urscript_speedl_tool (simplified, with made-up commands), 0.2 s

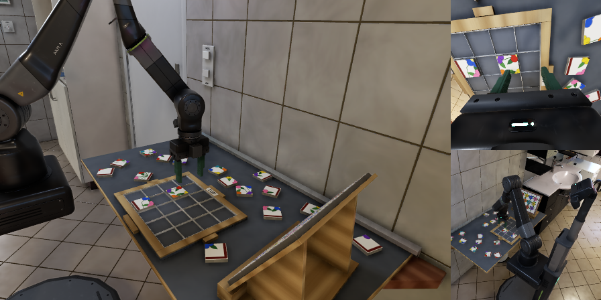R -93 423 772, 0 100 0, 80 0 60, 65. Base. Camera 500, 2 40 92, 100 -4 0

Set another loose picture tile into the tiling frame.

speedl(in_tool([-0.028, 0.225, 0.008, 0.01, 0.00, 0.08]), a=5)
rq_move(103)
set_base([0.000, 0.000, 0.00])
